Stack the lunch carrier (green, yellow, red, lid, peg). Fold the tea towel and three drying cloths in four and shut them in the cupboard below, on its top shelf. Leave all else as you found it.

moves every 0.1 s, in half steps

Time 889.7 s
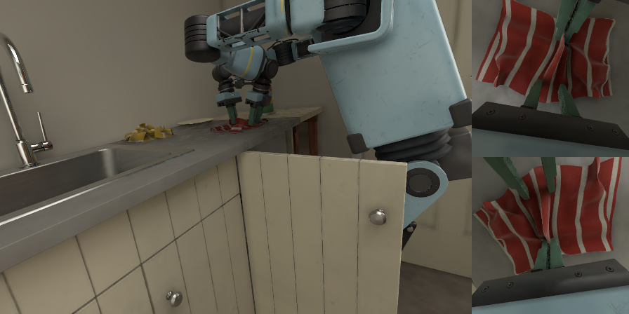C515 R495534512514598489437500422004e558468547 L514536497473594521562501578033e481466428

hold
hold
hold
L500502500
L500504500
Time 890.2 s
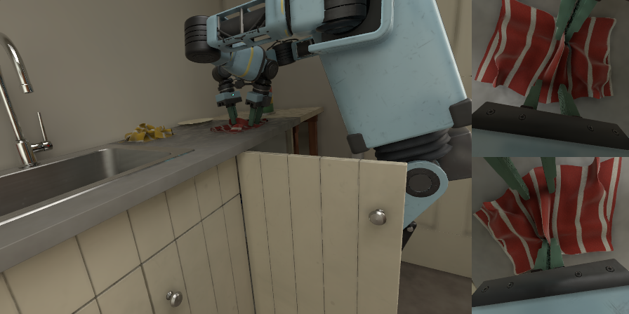C515 R495534512514598489437500422004e558468547 L514536497473594521562501578033e481466428

L500506500
L497506501
L497506501
hold
L497506501500500500492
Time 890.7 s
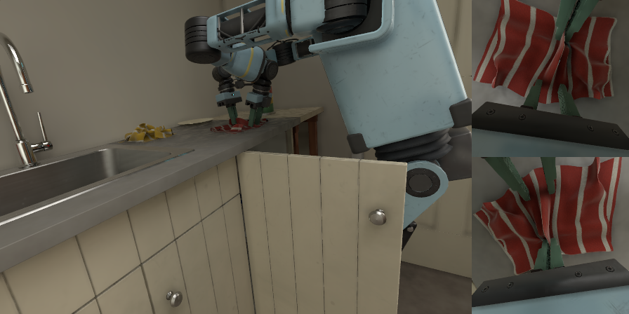C515 R495533512514598489437500422004e558468547 L514537497473594521562500578033e481466428

hold
L498506499500500500490
hold
L498508499498500499503
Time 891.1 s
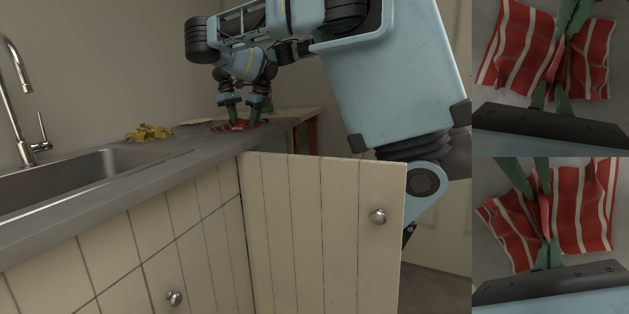C515 R495534512514598489437500422004e558468547 L514537498473594522562500578019e481466428

hold
L500506500500500500494
hold
L498508499
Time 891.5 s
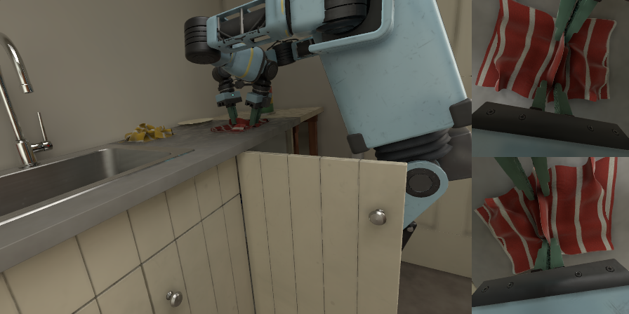C515 R495534512514598489437500422004e558468547 L514537498473594522562500578015e481466428

hold
L499506497498500499494
hold
L500508500
hold
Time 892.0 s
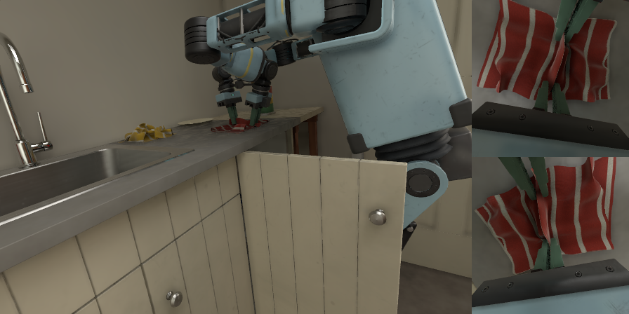C515 R495534512514598489437500422004e558468547 L514537498473594521562500578010e481466427

L500506500499500502497
hold
L501508498498500499500
hold
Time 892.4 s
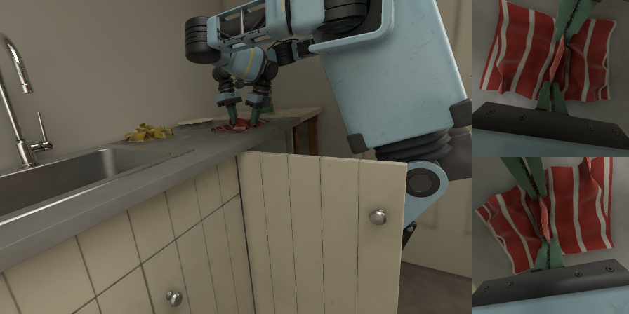C515 R495534512514598489437500422004e558468547 L514537498473594521562500578005e481466428

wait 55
R499498502 L501504498
R499496502 L501500498
R497492501 L501494498
R498490499 L501486498500500500495
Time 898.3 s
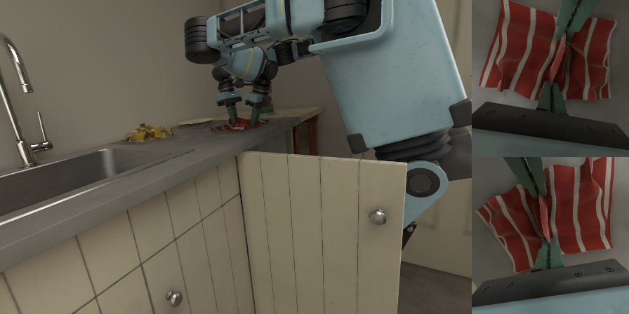C515 R495533513514598489437500422004e558467547 L514536498473594521562501578004e481466428

R501490498 L500482500
R501492498 L502484501
R500492500 L502486501499500497500
L500490500
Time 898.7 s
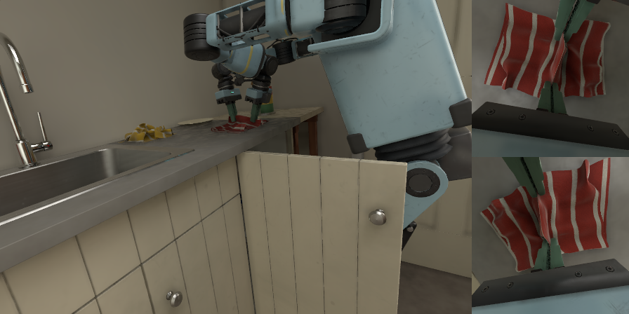C515 R495531512513598489437500422004e558466547 L515533498474594521562500578002e481464427

R500498500
L500498500
hold
hold
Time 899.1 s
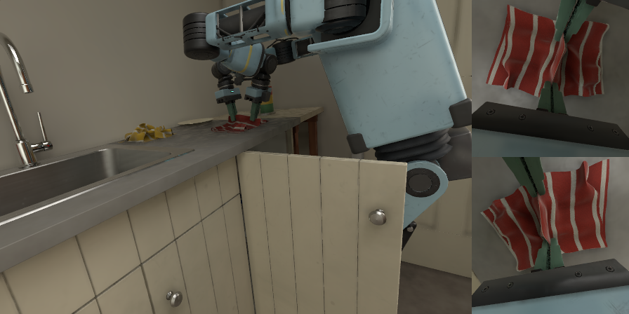C515 R495530513514598489437500422004e559466547 L514532498474594521562500578002e481464427

hold
hold
L500502500500500500514
hold
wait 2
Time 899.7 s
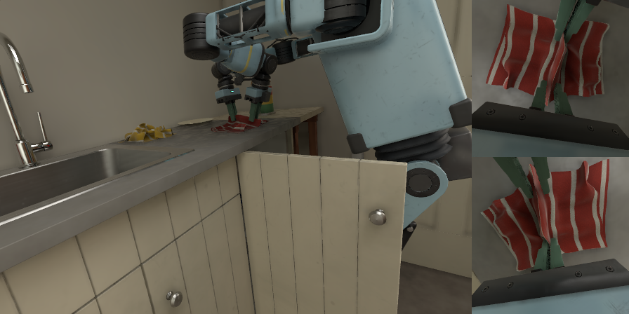C515 R495530513514598489437500422004e559466547 L514532498474594521562500578016e481464427

L500500500500500500516
hold
hold
L500502500
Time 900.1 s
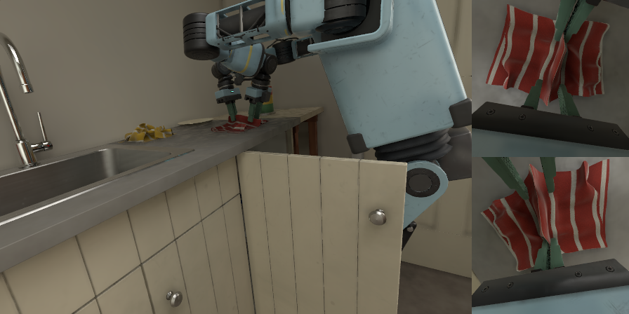C515 R495530512514598489437500422004e558466547 L514532498474594521562500578032e481464427

L500502500500500500516
hold
hold
hold
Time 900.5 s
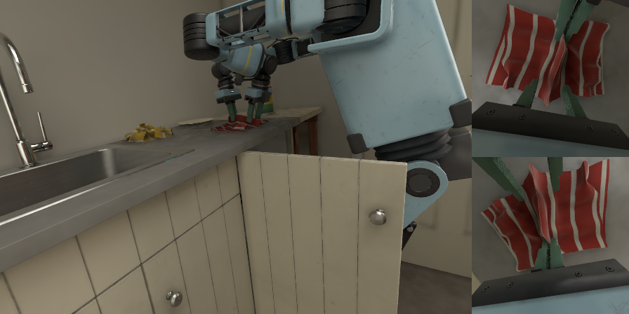C515 R495530512514598489437500422004e558466547 L514532498474594521562500578048e481464427

L500500500500500500516
R500502500 L500502500
L500506500
R500504500 L500510500
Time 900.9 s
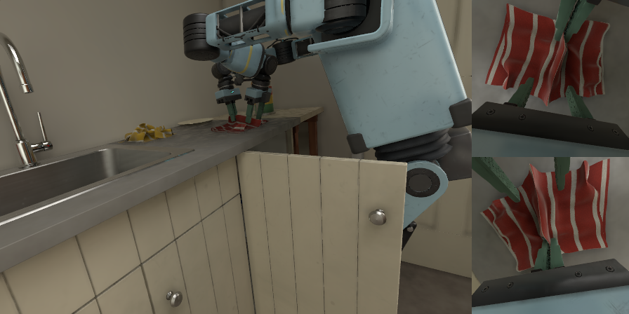C515 R495531512514598489437500422004e558466547 L514533498474594521562500578064e481465427

R500506500 L500512500
R500506500 L501514498
R500504500 L501514498
R500504500 L500510500
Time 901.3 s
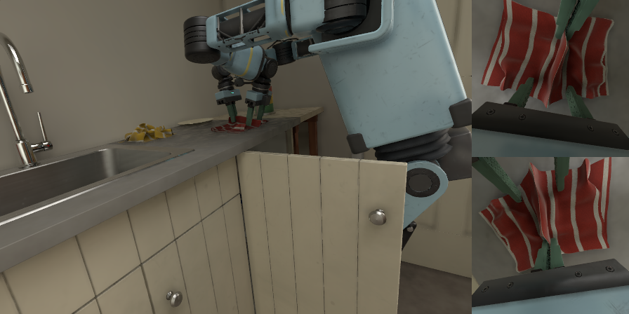C515 R495532513514598489437500422004e558467547 L514536497474594521562500578064e481466427

L500506500
hold
hold
hold
L499502502
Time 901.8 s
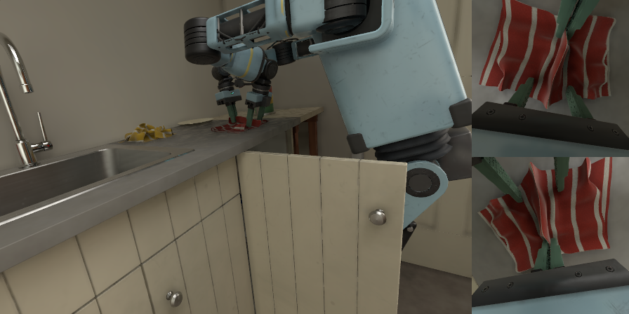C515 R495532513514598489437500422004e558467547 L514536497474594521562500578064e481467427

L497504501
L497506501
L497506501
hold
hold
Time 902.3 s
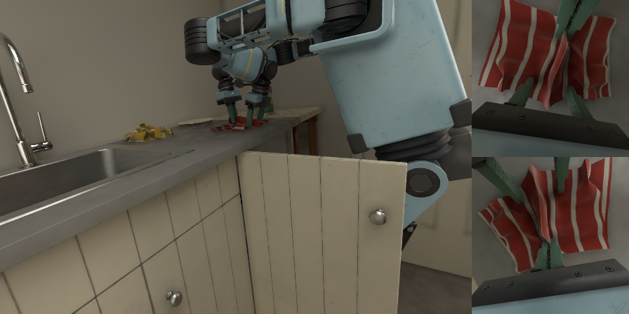C515 R495532512514598489437500422004e558467547 L514537498474594521562500578064e481467427

L497506501500500500490
R500500500 L497506501500500500490
hold
L500506500499500502503
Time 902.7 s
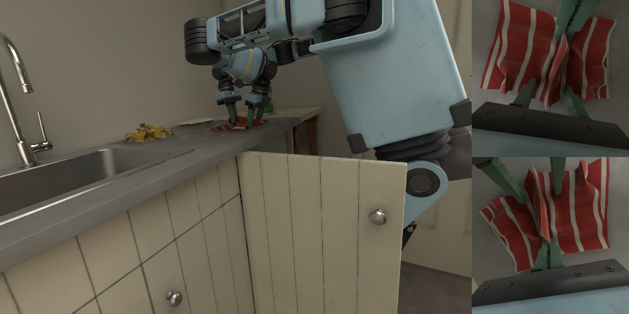C515 R495532512514598489437500422004e558467547 L514537498474594521562500578055e481467427

L500506500499500502495
L500508500498500499490
hold
L499506497500500500504
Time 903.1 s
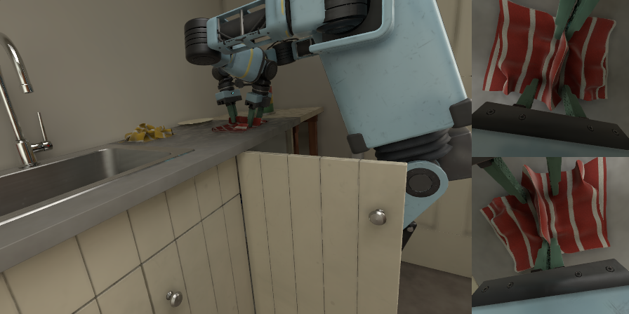C515 R495532512514598489437500422004e558467547 L514537498474594521563500578047e481467427

L499506497500500500496
L498508499
hold
hold
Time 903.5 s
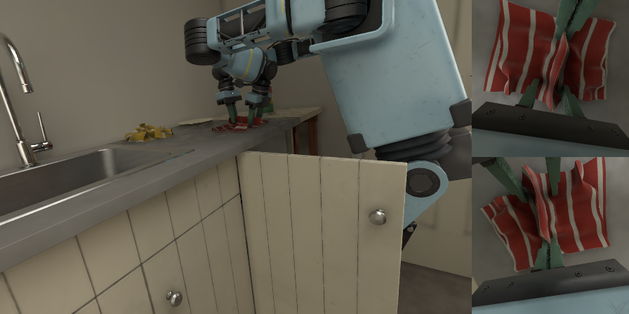C515 R495532512514598489437500422004e558467547 L514537498474594522563500578044e481467427

L498506499498500499492
hold
hold
hold
L498508499499498502494
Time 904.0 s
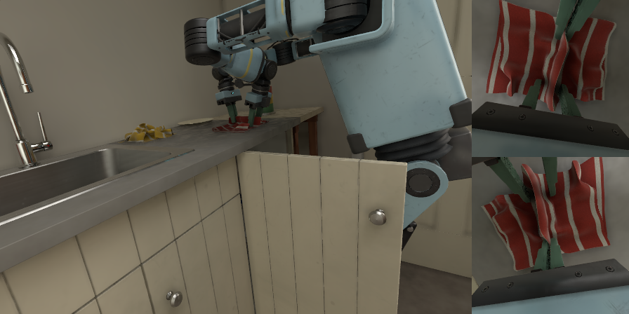C515 R495532512514598489437500422004e558467547 L514537498474594521563500578036e481467427

hold
hold
L501506498
L501506498498500499493
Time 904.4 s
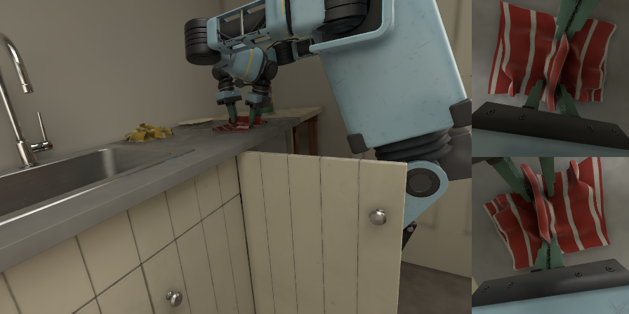C515 R495532512514598489437500422004e558467547 L514537498473594521562500578024e481467427

L500508500
hold
hold
L498506499500500500494
hold
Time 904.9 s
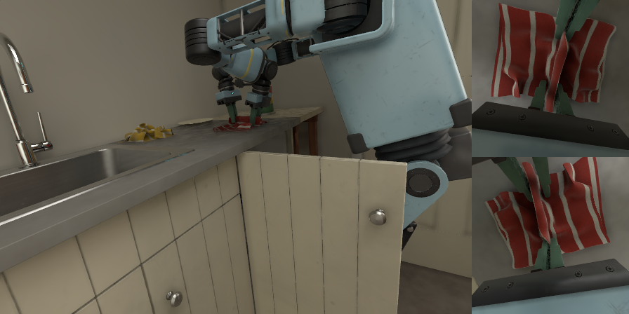C515 R495532512514598489437500422004e558467547 L514537498474594521562500578018e481467427

hold
L498508499
L498508499498500499492
hold
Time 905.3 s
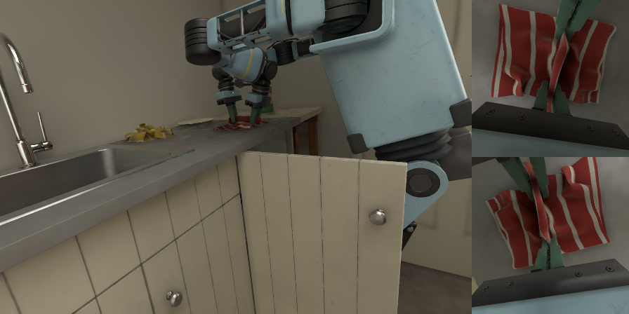C515 R495532512514598489437500422004e558467547 L514537498474594521562500578011e481467427

hold
hold
L499506497500500500496
hold
L500508500
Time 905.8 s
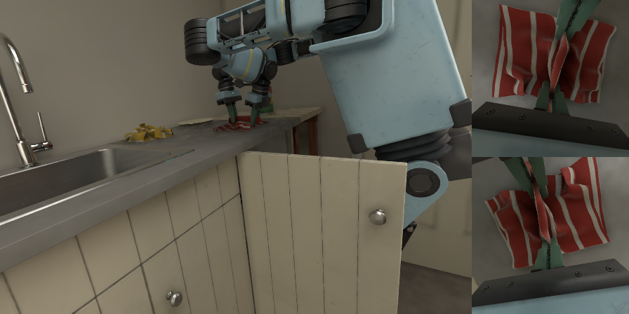C515 R495532512514598489437500422004e558467547 L514537498474594521562500578007e481467427

hold
hold
hold
hold
hold
hold
hold
hold
hold
hold
hold
hold
hold
hold
hold
hold
hold
hold
L500506500
hold
L500508500
hold
hold
hold
hold
hold
hold
hold
hold
hold
hold
hold
hold
hold
L500506500
hold
L500508500
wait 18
L500506500
hold
L501504498
L501502498
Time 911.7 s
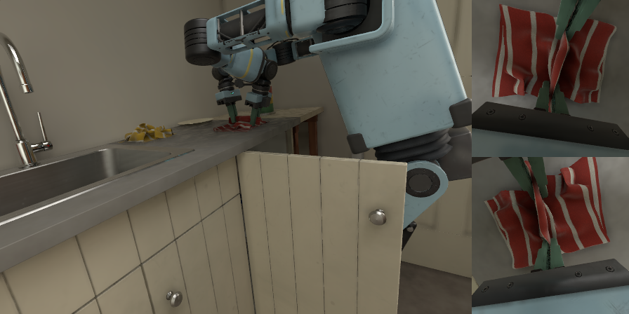C515 R495532512514598489437500422004e558467547 L514537498474594521562500578007e481467427

R500498500 L503500499
R500494500 L503496499
R500490500 L501488498500500500495
R500486500 L500482500
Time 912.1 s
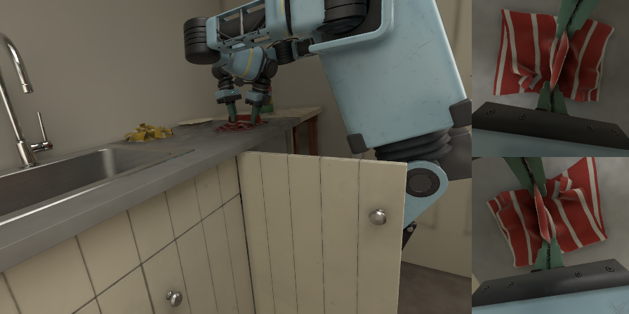C515 R495530512513598489437500422004e559467547 L514535497474594521562500578004e481467427

R500484500 L500480500
R500484500 L500480500
R500484500 L500480500
R500486500 L500484500
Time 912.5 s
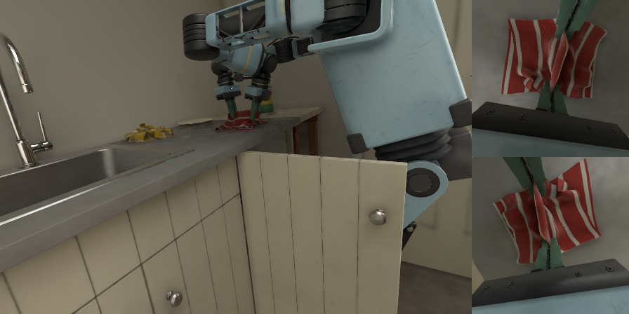C515 R495527512513598489437500422004e559465547 L514530498474594521562500578004e481464427

R500490500 L500488500
hold
R500498500 L500498500
hold
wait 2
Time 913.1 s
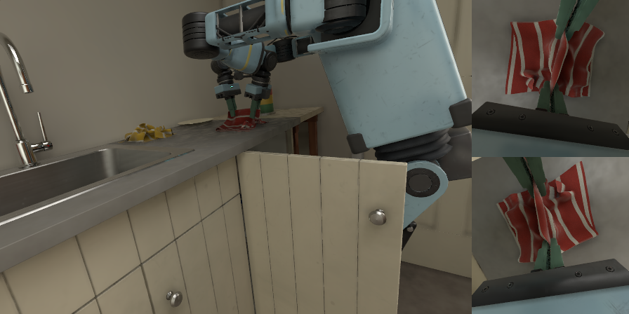C515 R495525512514598489437500422004e559464547 L514529497474594521562500578004e481464427

R500498500 L500496500
R500492500 L500492500
R500480500 L500482500
R500472500501500498500 L500472500
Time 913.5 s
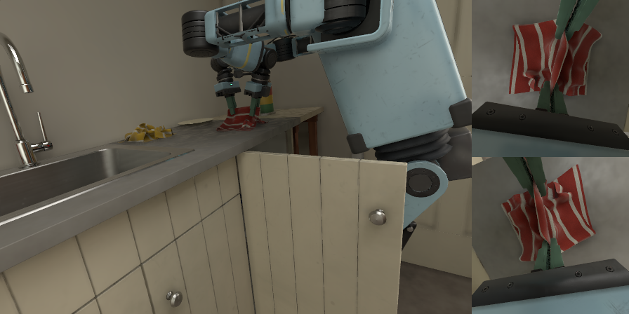C515 R495523512514598489437500422004e559463547 L514527498474594521562500578004e481463427

R500464500e497476497 L500464500
R500462500e499474497 L500462500498500499500e501472498
R499460502e501476498 L500458500
R500460500498500499500 L500460500
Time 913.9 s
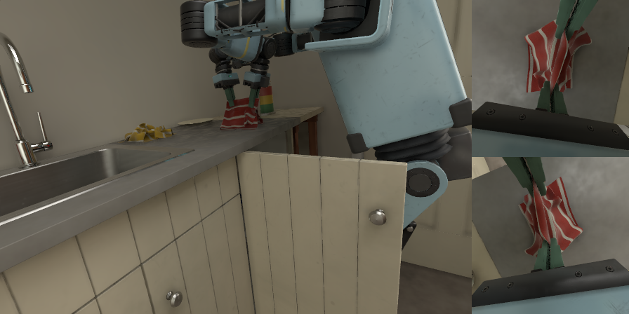C515 R495514513514598489437500422004e559458547 L514518498474594520562500578004e481457426

R500460500 L500462500499500497500
R500460500 L501460498
R503462499501502498500 L501462498500504500500
R505466498499508497500 L502466494500508500500
